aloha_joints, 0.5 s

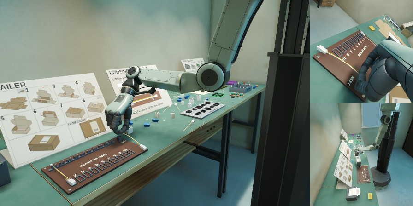R joints 36 10 83 43 -93 -88, 511 -133 823, 6 8 -100, 57 81 10, 0, tips 24 50 128, 25 64 130, 8 54 76, -14 51 68. Torso joints 737. Base. Camera 426 632 1157, -7 -96 -26, -100 8 -2
[0.625, 0.171, 1.457, 0.745, -1.620, -1.539, 0.00, 0.024, 0.050, 0.128, 0.025, 0.064, 0.130, 0.008, 0.054, 0.076, -0.014, 0.051, 0.068, 0.737, 0.000, 0.000, 0.000]

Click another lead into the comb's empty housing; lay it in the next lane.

[0.443, 0.261, 1.390, 0.733, -1.517, -1.389, 0.00, 0.023, 0.058, 0.123, 0.027, 0.054, 0.124, 0.008, 0.053, 0.076, -0.014, 0.051, 0.068, 0.737, 0.000, 0.000, 0.000]
